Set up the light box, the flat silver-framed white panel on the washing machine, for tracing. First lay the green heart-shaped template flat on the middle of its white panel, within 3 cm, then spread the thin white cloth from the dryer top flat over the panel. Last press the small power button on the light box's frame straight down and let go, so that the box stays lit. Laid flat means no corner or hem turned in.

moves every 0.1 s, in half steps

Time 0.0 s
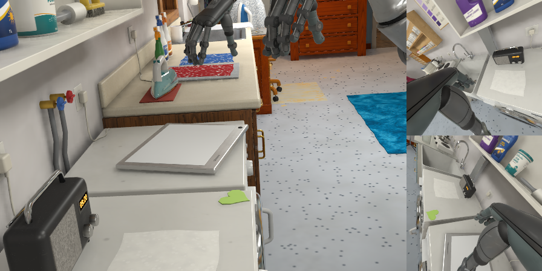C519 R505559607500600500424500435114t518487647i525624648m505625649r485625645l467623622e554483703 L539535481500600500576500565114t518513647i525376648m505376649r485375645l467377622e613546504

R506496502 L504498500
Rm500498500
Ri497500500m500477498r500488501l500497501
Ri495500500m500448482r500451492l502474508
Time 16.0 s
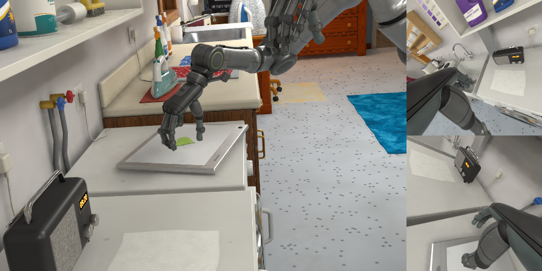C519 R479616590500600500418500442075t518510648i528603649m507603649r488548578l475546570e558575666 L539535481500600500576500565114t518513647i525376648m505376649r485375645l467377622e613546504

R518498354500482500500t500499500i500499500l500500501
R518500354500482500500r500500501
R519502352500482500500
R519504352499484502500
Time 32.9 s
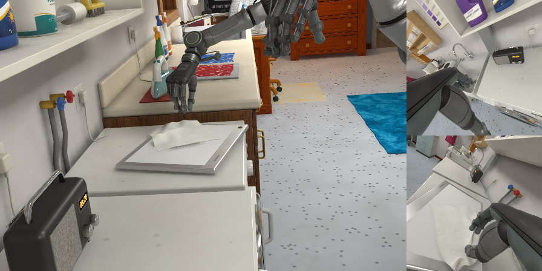C519 R476614681493599488452487413035t518529649i528581649m507582649r488548579l474546571e567533710 L539535481500600500576500565114t518513647i525376648m505376649r485375645l467377622e613546503

hold
hold
hold
hold
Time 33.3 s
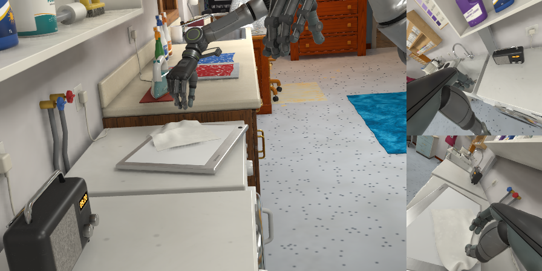C519 R477612680493599488453486413034t518530648i528581649m507582649r488548579l474546571e567530711 L539535481500600500576500565114t518513647i525376648m505376649r485375645l467377622e613546503

hold
R504496500
Ri500501500
Rt518508500i501515501m500506502r500499501
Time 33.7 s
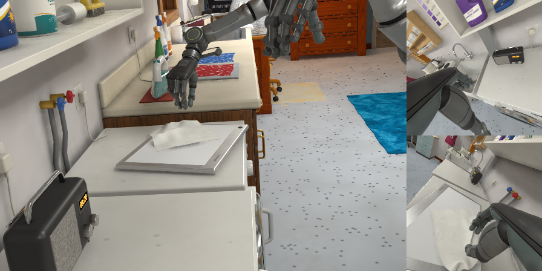C519 R477612680493599488453486413034t518530648i528582650m507582649r488548579l474546571e567530711 L539535481500600500576500565114t518513647i525376648m505376649r485375645l467377622e613546503

Rt547529490i503543496m500531505r499500519l501499505
Rt560552472i503568482m499568495r495532557l496509535
Rt544569454i502566472m498583478r491593556l485551553
Rt504570446i501548470m498566470r492617521l473590530
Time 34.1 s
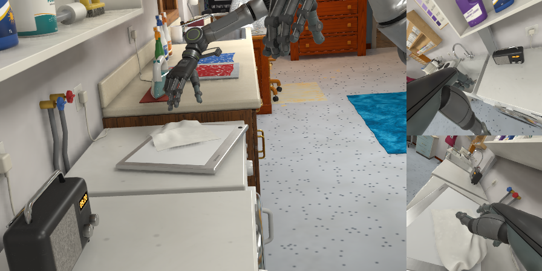C519 R477612680494599488453486413050t586589614i531655630m506659641r482603645l463569619e567530711 L539535481500600500576500565114t518513647i525376648m505376649r485375645l467377622e613546503

Rt484547464i500522482m498529482r495590485l480586500
Rt487520485i500505496m499512489r500538479l491545486
Rt495501501i495485513m499495504r500512490l499512492
Rt499483511i489452531m499455521r501477514l500494504
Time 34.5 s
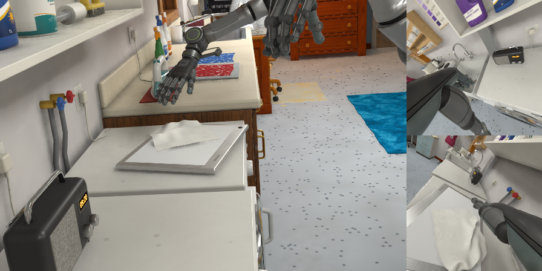C519 R477612680493599488453486413032t569621591i531665622m505677627r480667621l450637610e567530711 L539535481500600500576500565114t518513647i525376648m505376649r485375645l467377622e613546503

Rt488466515i490416531m500396508r504421518l508460515
Rt474451509i495408516m502387465r508386481l519418495
Rt464448496i499438502m503423444r508410441l521419461
Rt472463493i499473496r505458441l508451450
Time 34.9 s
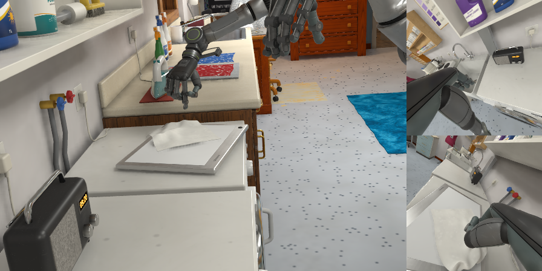C519 R477612680493599488453486413000t538567601i521564650m507554600r488549595l467548594e567530711 L539535481500600500576500565114t518513647i525376648m505376649r485375645l467377622e613546503

Rt483479493i499495499l505488464
Rt491495495i500496499m500499493r500500493l504500488
R502496496500502500500t496498498i501496499m500500495r500500498l502500496
R494498478503508499500t498498499i501495498
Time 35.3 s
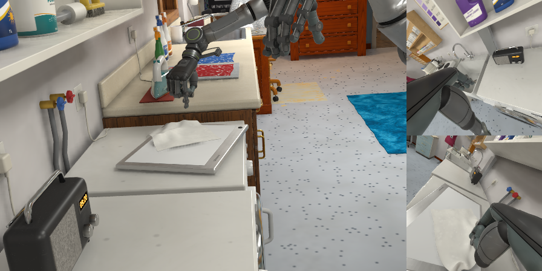C519 R477612680494599488452486413000t526554596i520560649m507552589r488548579l473546572e567530711 L539535481500600500576500565114t518513647i525376648m505376649r485375645l467377622e613546503

R482502454503514497500
R470504421506522496500
R458506396507530494500i500498500
R452506383509534493500i500497499
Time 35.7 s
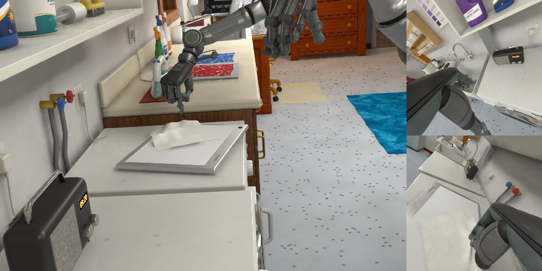C519 R471613667496600492441491420000t526553596i521557648m507552588r488548579l474546571e565533708 L539535481500600500576500565114t518513647i525376648m505376649r485375645l467377622e613546503

R451504383509534495500
R450506385510534496500i500501501
R450508385510534496500
R451518387509534495500
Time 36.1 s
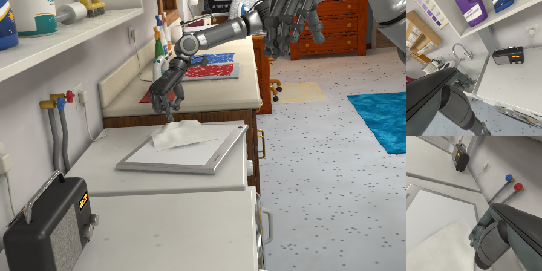C519 R463615649499600498426498432000t525553596i521557648m507552588r488548579l474546571e560543699 L539535481500600500576500565114t518513647i525376648m505376649r485375645l467377622e613546503

R453536392506528496500
R460556406504522500500
R472562430
R484556455502508501500
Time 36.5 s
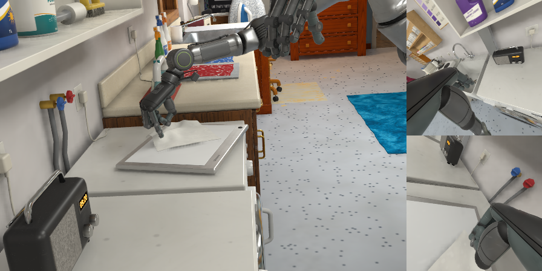C519 R456624634500600500419500442000t525553596i521557648m507552588r488548579l474546571e554556684 L539535481500600500576500565114t518513647i525376648m505376649r485375645l467377622e613546504

R495544476
R500536489
R502532494
R506528490
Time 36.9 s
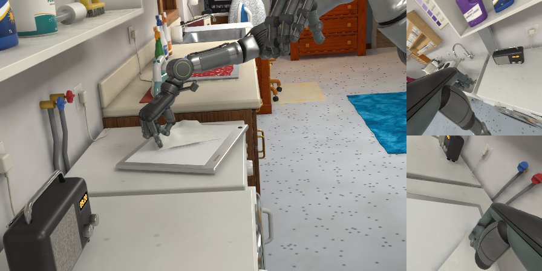C519 R455631632500600500418500443000t525553596i521557648m507552588r488548579l474546571e553561678 L539535481500600500576500565114t518513647i525376648m505376649r485375645l467377622e613546504

R509516473499504502500
R516508457500508500500
R521508444500512500500i499503501
R526506441500514500500
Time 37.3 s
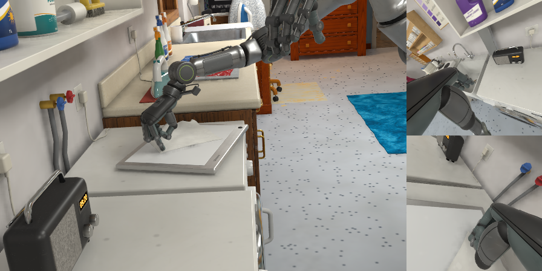C519 R456631625500600500416500446000t525553596i521552646m507552588r488548579l474546571e554564675 L539535481500600500576500565114t518513647i525376648m505376649r485375645l467377622e613546504

R532506442500514500500i499505502
R540506445500514500500i499506502
R548506451500514500500
R555508455501514498500i499506502
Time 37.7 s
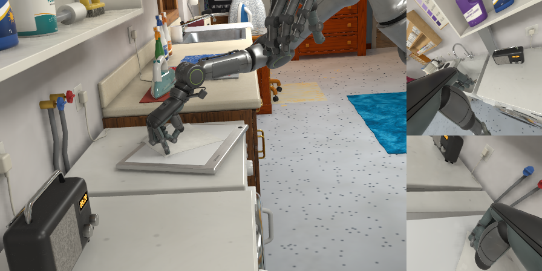C519 R462631616499600500412499453000t525552596i521554647m507552588r488548579l474546571e557569674 L539535481500600500576500565114t518513647i525376648m505376649r485375645l467377622e613546504

R558508463501514498500
R562508469501514498500
R566508475501514498500i499504501
R568510480501514498500
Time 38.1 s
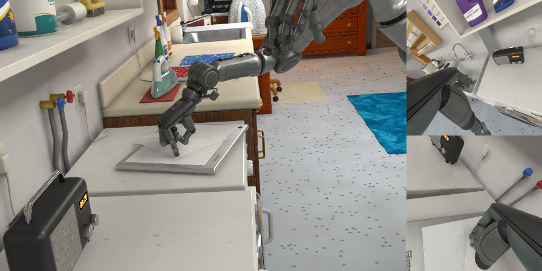C519 R471631611499600500408499460000t525552595i520558649m507552588r488548579l474546571e563573674 L539535481500600500576500565114t518513647i525376648m505376649r485375645l467377622e613546504

R571510486499514497500
R572508493499514497500i499503501
R572508499501514498500
R572508503502512496500
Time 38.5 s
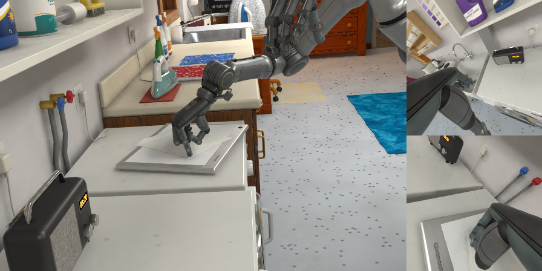C519 R481631609498600499406498467000t525552595i520561649m507552588r488548579l474546571e570577677 L539535481500600500576500565114t518513647i525376648m505376649r485375645l467377622e613546504

R569510506502512496500i499500500
R563508509502510496500i500498499
R555498509502508496500i500497499
R545484512501506498500
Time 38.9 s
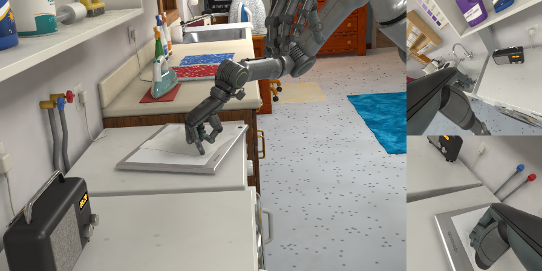C519 R491631610499600500404499473000t525552595i520560649m507552588r488548579l474546571e576579680 L539535481500600500576500565114t518513647i525376648m505376649r485375645l467377622e613546504

R541466517499506502500i500501500
R544450529500506506500i500498499
R561448546497506512500
R576454561497508518500i501495499
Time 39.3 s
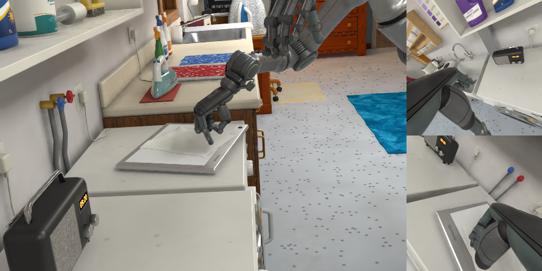C519 R498624616494600499403494476000t525552595i520558648m507552588r488548579l474546571e580575688 L539535481500600500576500565114t518513647i525376648m505376649r485375645l467377622e613546504

R586458570495510522500
R586462570495510522500i500498500
R575466561494508519500i500501500
R559476546496506516500
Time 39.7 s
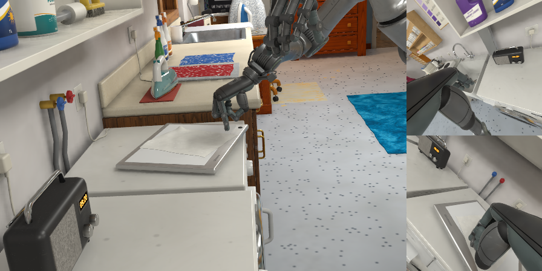C519 R510618626482598497403482482000t525552596i521555647m507552588r488548579l474546571e593567704 L539535481500600500576500565114t518513647i525376648m505376649r485375645l467377622e613546504

R537484526
hold
hold
Ri499502501
